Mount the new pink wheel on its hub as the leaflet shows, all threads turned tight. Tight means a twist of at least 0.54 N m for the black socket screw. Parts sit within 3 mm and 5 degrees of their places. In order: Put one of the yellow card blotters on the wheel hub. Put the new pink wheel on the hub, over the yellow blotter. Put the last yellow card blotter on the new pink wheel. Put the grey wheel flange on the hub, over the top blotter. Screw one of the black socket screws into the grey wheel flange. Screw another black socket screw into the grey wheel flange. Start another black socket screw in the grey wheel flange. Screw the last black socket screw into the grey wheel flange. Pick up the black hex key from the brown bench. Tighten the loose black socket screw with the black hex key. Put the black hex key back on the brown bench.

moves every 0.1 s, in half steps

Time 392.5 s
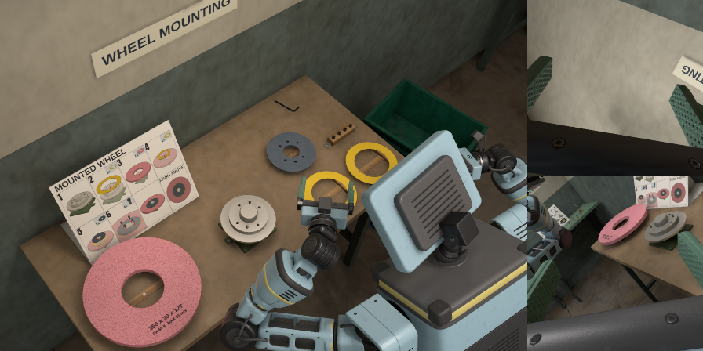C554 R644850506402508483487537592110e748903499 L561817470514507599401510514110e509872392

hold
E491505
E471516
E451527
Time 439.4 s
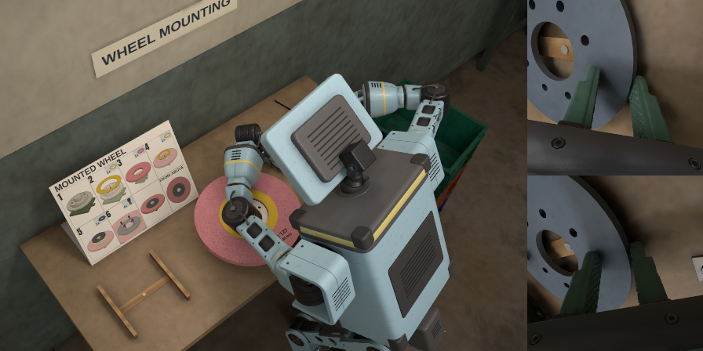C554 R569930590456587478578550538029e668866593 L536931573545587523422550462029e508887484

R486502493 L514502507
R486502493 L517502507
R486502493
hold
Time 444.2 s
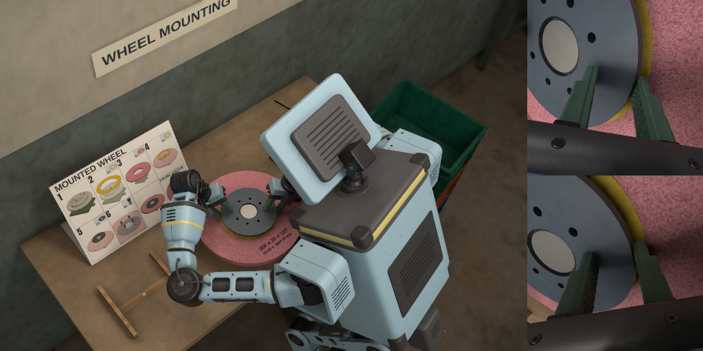C554 R531910506462592489591539514034e578874583 L496910502555583507418555484033e473882424

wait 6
R487494500 L518492506
R492494499 L514492504
R494494500 L510494505
R497496500 L505496503
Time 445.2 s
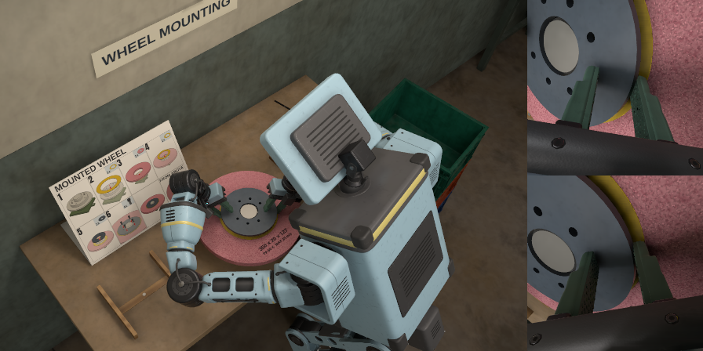C554 R532910506461591489590540514034e579875583 L496910502556583507419556485031e473883424

R501498502 L504496502
R503498500 L501496502
R501498502 L498496501
R501496502 L497498500
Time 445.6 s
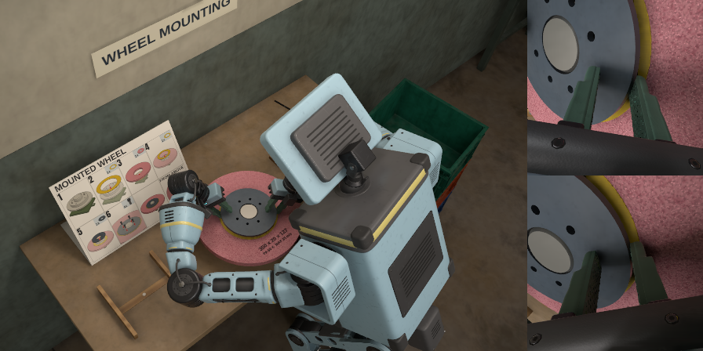C554 R533910506461591489590541514029e580875584 L495910502557582507420557485029e473883424

R504496502 L497498500
R504500502 L494500500
R507502502 L493500498
R507500502 L490500498
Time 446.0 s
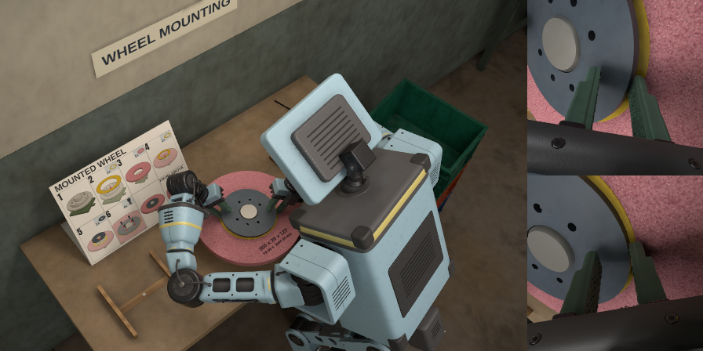C554 R534910507460591489590541514028e580875584 L495910502558581508420558485028e473883423

R507500502 L487498498
R506500500 L487498498498498501500
hold
hold
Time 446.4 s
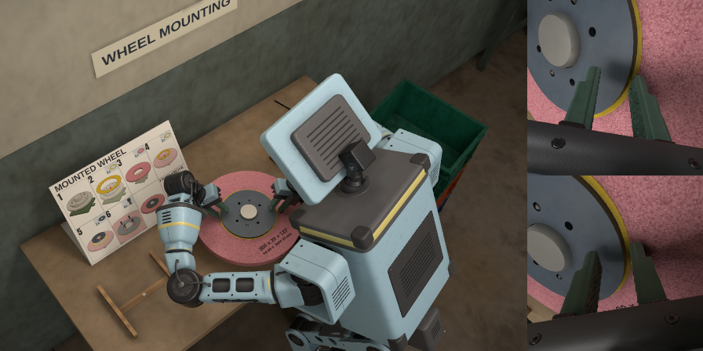C554 R535910507460591489590541514028e581875584 L493910501557582508420558484028e473883423

hold
R510476505 L486478499
R520456511500496500494e510466515 L470458496500502500497
R526462533502486499500 L467454492501508504500e490460504
